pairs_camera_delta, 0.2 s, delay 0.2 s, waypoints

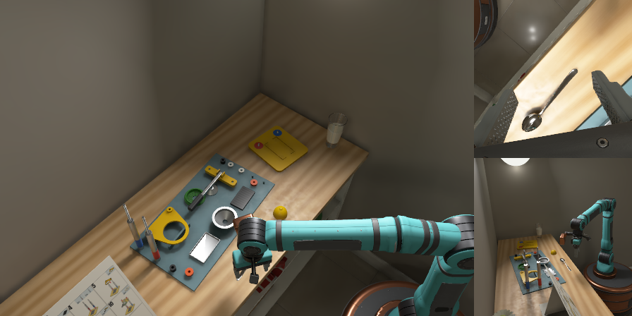R 46 356 1270, 1 64 77, -97 20 -16, 83. Base. Camera 1347, 0 -64 -77

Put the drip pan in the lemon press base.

position x=-101 y=-45 z=+85 rotation rx=+0.1 ry=+20.8 rz=+25.3
